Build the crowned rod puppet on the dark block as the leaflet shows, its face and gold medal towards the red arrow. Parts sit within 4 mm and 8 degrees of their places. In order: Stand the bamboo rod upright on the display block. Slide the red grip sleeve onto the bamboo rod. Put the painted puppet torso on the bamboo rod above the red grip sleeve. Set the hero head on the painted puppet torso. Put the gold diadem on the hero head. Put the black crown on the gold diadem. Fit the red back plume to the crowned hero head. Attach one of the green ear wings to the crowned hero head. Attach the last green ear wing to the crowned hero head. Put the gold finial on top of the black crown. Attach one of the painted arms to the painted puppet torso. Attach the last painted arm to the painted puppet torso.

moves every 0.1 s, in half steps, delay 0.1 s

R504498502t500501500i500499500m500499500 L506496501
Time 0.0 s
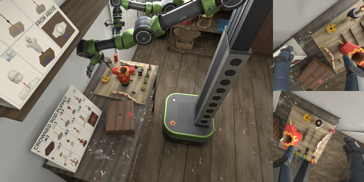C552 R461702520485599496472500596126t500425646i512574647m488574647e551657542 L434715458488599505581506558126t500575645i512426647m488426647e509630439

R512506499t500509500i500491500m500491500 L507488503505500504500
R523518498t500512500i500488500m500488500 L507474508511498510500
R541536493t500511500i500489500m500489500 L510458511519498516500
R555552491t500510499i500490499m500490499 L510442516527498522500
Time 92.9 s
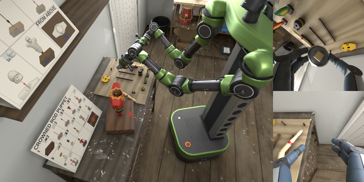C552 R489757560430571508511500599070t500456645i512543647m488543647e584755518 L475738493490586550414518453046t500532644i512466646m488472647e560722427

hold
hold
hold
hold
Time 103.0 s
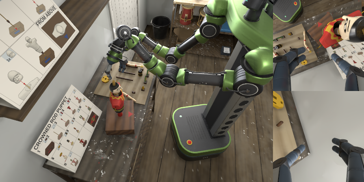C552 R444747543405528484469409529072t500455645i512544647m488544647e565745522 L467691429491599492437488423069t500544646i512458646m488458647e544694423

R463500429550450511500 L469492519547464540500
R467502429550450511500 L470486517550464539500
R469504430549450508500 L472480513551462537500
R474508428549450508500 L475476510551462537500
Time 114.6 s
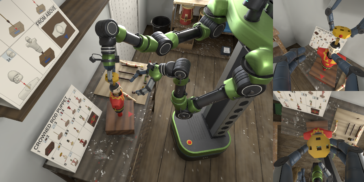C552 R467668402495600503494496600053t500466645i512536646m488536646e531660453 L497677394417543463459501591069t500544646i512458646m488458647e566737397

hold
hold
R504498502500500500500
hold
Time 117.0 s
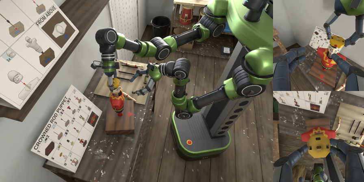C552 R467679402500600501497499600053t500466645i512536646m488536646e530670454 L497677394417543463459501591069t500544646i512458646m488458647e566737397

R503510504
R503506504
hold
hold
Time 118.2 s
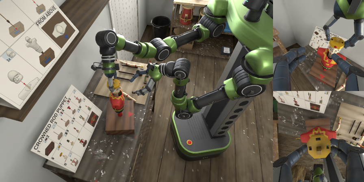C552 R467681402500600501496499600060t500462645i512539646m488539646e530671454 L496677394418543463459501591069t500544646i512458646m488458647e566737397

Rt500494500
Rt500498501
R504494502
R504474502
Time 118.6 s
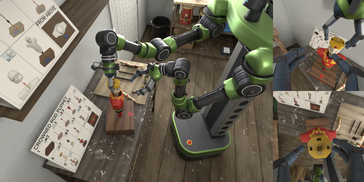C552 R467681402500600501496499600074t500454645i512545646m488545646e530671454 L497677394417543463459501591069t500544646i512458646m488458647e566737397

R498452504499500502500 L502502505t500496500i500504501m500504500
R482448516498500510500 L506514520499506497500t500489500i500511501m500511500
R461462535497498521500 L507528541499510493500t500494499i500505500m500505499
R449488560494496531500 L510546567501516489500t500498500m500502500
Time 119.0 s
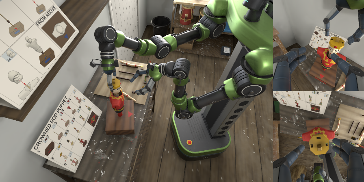C552 R465674403498600501496499600074t500454646i512545646m488545646e529666455 L497678395417543464460501592062t500540646i512461647m488461647e567738398

R451506581493494539500 L511560585501520485500t500498500i500502500m500502500
R464520598493496543500 L514570595500524482500t500489498i500509499m500509499
R483522609492496545500 L515572600500524482500t500497500i500503500m500503500
R498524616493496543500 L516572601500526482500t500494499i500505499m500505499
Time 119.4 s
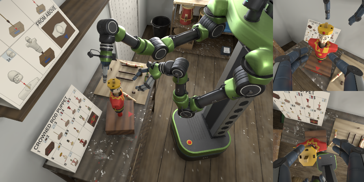C552 R456674415477597496493502600074t500454646i512545646m488545646e527678461 L498688409418550473471504596051t500534645i512466647m488467646e573742402

R509524621493494543500 L516574601500526482500t500502501i500500501m500499501
R512524623493494543500 L515574598500526482500i500500501
R512524623493494543500 L515574598500524482500i500499500
R512524623494496541500 L515574600500524482500
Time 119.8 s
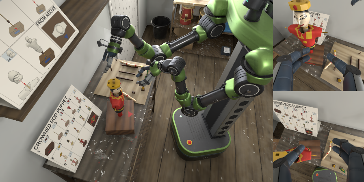C552 R455678436451587490488505599074t500454646i512545646m488545646e528701474 L500701427421559485487507599045t500531645i512469647m488469647e580746407

R513524621494496541500 L515572600501524483500
R513526621494494541500 L514574597501526483500
R513526621493494543500 L514572597501526483500
R513526621493494543500 L514574597500526482500
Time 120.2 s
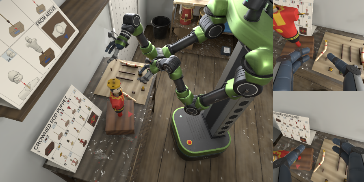C552 R457682458431570484484506599074t500454646i512545646m488545646e534719490 L503715445426567497502507600046t500532646i512469646m488469647e586749410

R513526621493496543500 L515574598500526482500
R511524621493496543500 L515574598500526482500
R511524621493496543500 L514572597501524483500
R511526621491494542500 L514572597501524483500
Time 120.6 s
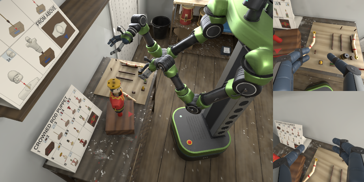C552 R458686477417551479479506598074t500454646i512545646m488545646e546734506 L505727461433574506517507598046t500532646i512469646m488469647e589749413

R511526621491494542500 L514572597501526483500
R511526621492496545500 L514574595500526482500
R515526618492496545500 L513574595500526482500
R526526614492496545500 L510572591501524485500
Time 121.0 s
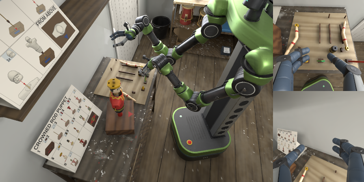C552 R459691502406523473474505596074t500454646i512545646m488545646e561744517 L507743481445582516534504594046t500532646i512469646m488469647e589748417

R541524610493496543500 L505570582502520487500
R558524603493496543500 L498562561502514492500
R569520588493496539500 L491550538501508494500
R568516568493496532500 L492532516
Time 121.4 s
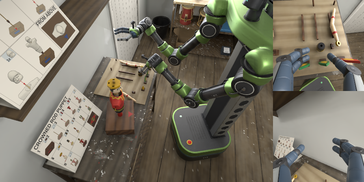C552 R465695522405496470470502595074t500454646i512545646m488545646e573750522 L508756497455586522546501589046t500532646i512469646m488469647e587745422

R556512544496498522500
R534506521498498513500
R517500506
R504498500501500503500
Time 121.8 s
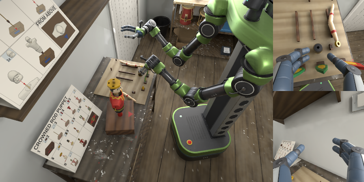C552 R475698532407480469468501595074t500454646i512545646m488545646e581753523 L507760499457587523547500588046t500532646i512469646m488469647e586745423

hold
hold
L495512502
L487524505
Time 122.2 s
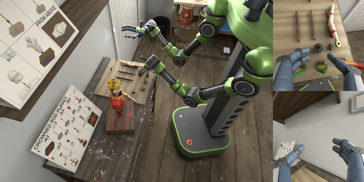C552 R476698533407479469468500595074t500454646i512545646m488545646e582753523 L507760499457587523547500588046t500532646i512469646m488469647e587745423

L481534507501500503500
L481534507
L485532508
L488528507500500500500
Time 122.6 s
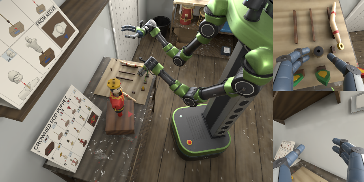C552 R476698533407479469468500595074t500454646i512545646m488545646e582753523 L504764500456587523547500588046t500532646i512469646m488469647e586744423

L494518504
L497508501
hold
Lt500496500i500504500m500505500
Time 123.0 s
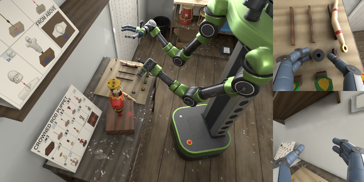C552 R475698533407479469468500595074t500454646i512545646m488545646e582753523 L501769501456587523547500588046t500532646i512469646m488469647e585744423

Lt500495500m500506500
Lt500495500i500505500
Lt500495500i500504500m500506500
Lt500495500i500504500m500506500
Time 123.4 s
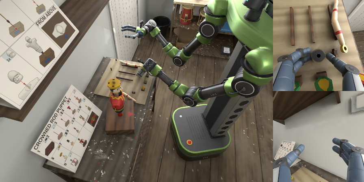C552 R476698533407479469468500595074t500454646i512545646m488545646e582753523 L501769502456587523547500588038t500528646i512472646m488474647e585744423

Lt500495500i500504500m500506500
Lt500495500i500504501m500506500
Lt500500499i500504500m500501499
Li500505500
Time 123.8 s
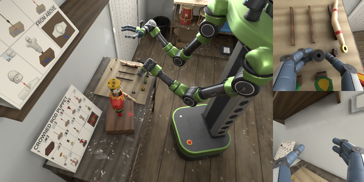C552 R476698533407479469468500595074t500454646i512545646m488545646e582753523 L501769502456587523547500588030t500524646i512477646m488477648e585744423

Li500506500
Li500501500
Lt500490498i500505498m500508498
Lt500483495i500510496m500513497
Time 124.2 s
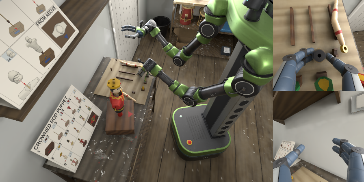C552 R475698533407479469468500595074t500454646i512545646m488545646e582753523 L501769502456587523547500588029t500525645i512480647m488478646e585744423

Lt500485495m500511497
L503496499t500485495i500512496m500513496
L503486499t500485495
L501474498i500513495m500514495
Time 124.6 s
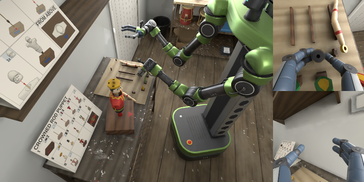C552 R476698533407479469468500595074t500454646i512545646m488545646e582753523 L501769502456587523547500588026t500522645i512480647m488479647e585744423

L501466498t500484494
L501464498i500514495
L503464499t500483494m500515495
L503468499
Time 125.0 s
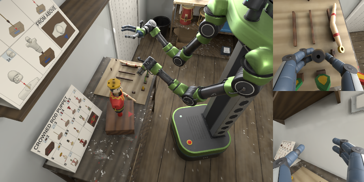C552 R476698533407479469468500595074t500454646i512545646m488545646e582753523 L501764502456587523547500588025t500522645i512480646m488479646e584743424

L504478497i500514495
Lt500482493m500516494
Li500515494
Lt500481493
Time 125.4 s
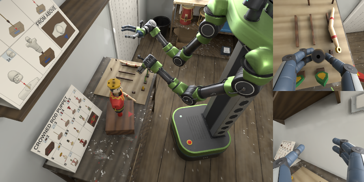C552 R476698533407479469468500595074t500454646i512545646m488545646e582753523 L502760501456587523547500588025t500522645i512480646m488479646e583742425

Li500516494m500517494
L501494498t500480492
L492480494500498500500m500518494
L484460488501496498500i500517494
L472436480502494496500
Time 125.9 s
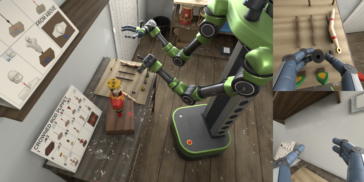C552 R476698533407479469468500595074t500454646i512545646m488545646e582753523 L501759501456587523546500589025t500522644i512480646m488479646e583742425

L464418474503494495500
L461410470503494495500
L461412470503494495500
L469426476503494495500
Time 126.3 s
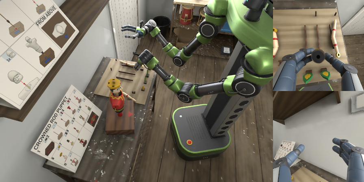C552 R475698533407479469468500595074t500454646i512545646m488545646e582753523 L494745497458588523543497590025t500522644i512480646m488479646e576737426

L477444483
L487468490
hold
hold
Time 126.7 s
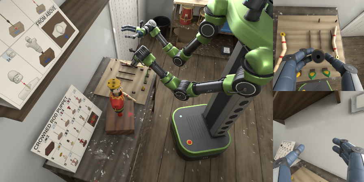C552 R475698533407479469468500595074t500454646i512545646m488545646e582753523 L490736494459588523541496591025t500522644i512480646m488479646e570731427

L503498499
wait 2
B500506500
B499517500
B499530500
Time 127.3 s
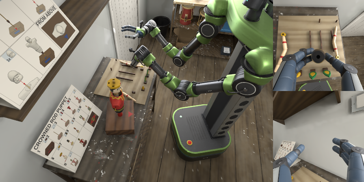C552 R476698532407479469468500595074t500454646i512545646m488545646e582753522 L490736493459589522541496591025t500522644i512480646m488479646e570731426

Lm500519493 B499541500
B499550499
L502498496502500501500 B498557499
B498562500
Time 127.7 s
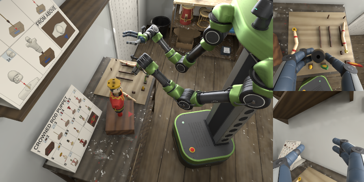C552 R479697512407479469468500595074t500454646i512545646m488545646e585753505 L494736474459588523541496591025t500522644i512480646m488479646e573731409

B498564500
B498564499
B498561499
B498556500
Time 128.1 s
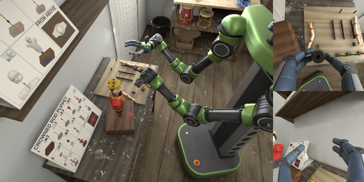C552 R485697485407479469469500595074t500454646i512545646m488545646e590753479 L499736447459588523541495591025t500522644i512480646m488479646e578731382

B498549500
B499540500
B499528500
B500516500
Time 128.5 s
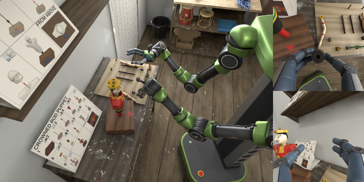C552 R488697465407479469469500595074t500454646i512545646m488545646e594753457 L502736427459588523541495591025t500522644i512480646m488479646e582731361

hold
hold
hold
hold
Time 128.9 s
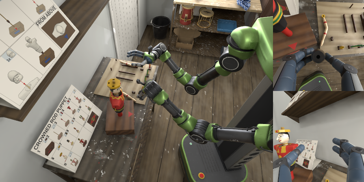C552 R488698464407479469469500595074t500454646i512545646m488545646e595753453 L502736425459588523541495591025t500522644i512480646m488479646e582731357

hold
hold
hold
hold
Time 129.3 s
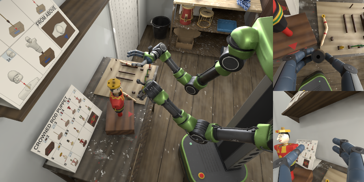C552 R489697463407479469469500595074t500454646i512545646m488545646e595753453 L503736425459588523541495591025t500522644i512480646m488479646e582731357

hold
hold
hold
L500474496
L496446494
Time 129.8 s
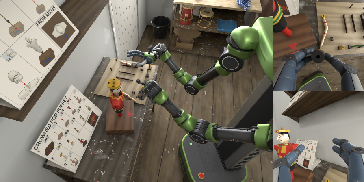C552 R488698464407479469469500595074t500454646i512545646m488545646e595753453 L503736425459588523541495591025t500522644i512480646m488479646e582731357

L491410491501498498500
L489390490
L487376490501498498500
L488370488501498498500
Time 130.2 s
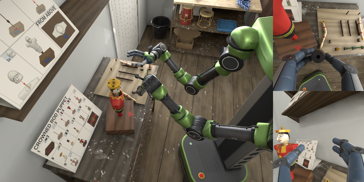C552 R488698464407479469469500595074t500454646i512545646m488545646e595753453 L501720424460588523541495591025t500522644i512480646m488479646e577725359

L488368488501496498500
L486370487501496498500
L481372484502496496500
L473374478502496496500
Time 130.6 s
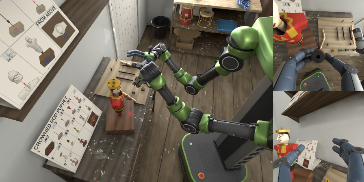C552 R488698464407479469469500595074t500454646i512545646m488545646e595753453 L498697422460589523539494592025t500522644i512480646m488479646e569711362

L459382470503494495500
L444392460503490493500
L427408448505488489500
L417422441507486490500
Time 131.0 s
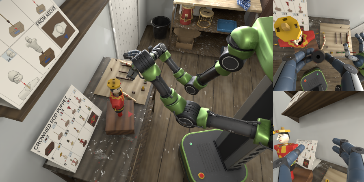C552 R488698464407479469469500595074t500454646i512545646m488545646e595753453 L490677416463590522534491594025t500522644i512480646m488479646e560693362

L413436436507486490500
L414446439507486490500
L429456449506488492500
L448468460505490494500t500481493m500520492
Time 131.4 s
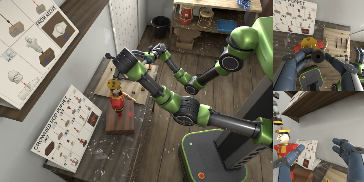C552 R488698464407479469469500595074t500454646i512545646m488545646e595753453 L474666406468592523525485596025t500522644i512480646m488479646e553672354

L473480478
L490490489
hold
hold
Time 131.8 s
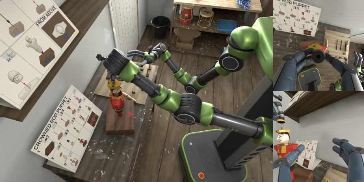C552 R489698464407479469469500595074t500454646i512545646m488545646e595753453 L468663402470592524522483596025t500522644i512481646m488480646e551661350

hold
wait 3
L505498498
hold
hold
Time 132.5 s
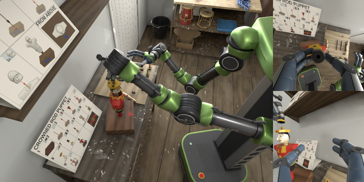C552 R488698464407479469469500595074t500454646i512545646m488545646e595753453 L468663402469592523522483596025t500522644i512481646m488480646e551661350

hold
L504500497497492501500
L505500498496484500500
L506502501493474501500
L505502503493466501500
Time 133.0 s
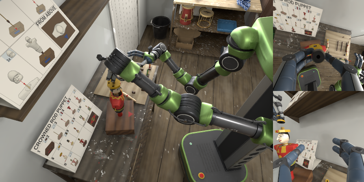C552 R488698464407479469469500595074t500454646i512545646m488545646e595753453 L468663402468592521518484597025t500522644i512481646m488480646e552663351

L505504503490460502500
L504502502489458504500
L505504503489458504500
L504502502489460504500
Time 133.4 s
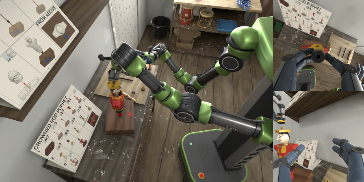C552 R488698464407479469469500595074t500454646i512545646m488545646e595753453 L469664402464593508495489599025t500522644i512481646m488480646e553667356

L504502502490460502500
L504502502490460502500
L505504503490458502500
L504504502488458503500
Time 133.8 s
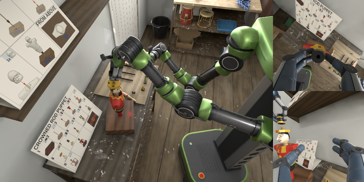C552 R488698464407479469469500595074t500454646i512545646m488545646e595753453 L469665403463593495474495596025t500522644i512481646m488480646e556668361

L503504504488458503500
L503502504489460504500
L504502502489462504500
L504504502490464502500
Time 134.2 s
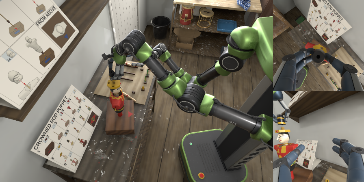C552 R488698464407479469469500595074t500454646i512545646m488545646e595753453 L469666403466591477447501585025t500522644i512481646m488480646e559666367

L504508500492470503500
L503510499495478502500
L503510499
L504502497499496502500
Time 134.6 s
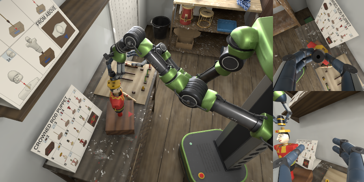C552 R488698464407479469469500595074t500454646i512545646m488545646e595753453 L469667403470590467432505573025t500522644i512481646m488480646e561662371

hold
L504498497
hold
hold
